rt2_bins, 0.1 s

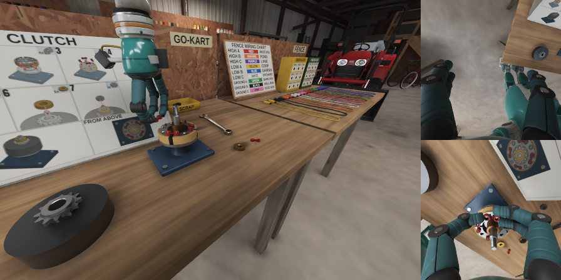R 466 -192 97, 0 -1 -100, 69 -72 0, 17, tips 0 -19 130, 12 11 129, -12 20 132. L 445 355 426, 0 0 -100, 0 -100 0, 126, tips 0 75 145, 12 -74 147, -12 -74 147. Base. Head -46 30. Camera 171 -65 213, 60 -62 -50, -72 -70 0

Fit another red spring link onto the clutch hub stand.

0 128 126 127 128 128 129 250 128 128 128 128 128 128 128 128 128 128 128 128 128 128 128 0 128 128 128 128 128 128 128 128 128 128 128 128 128 128
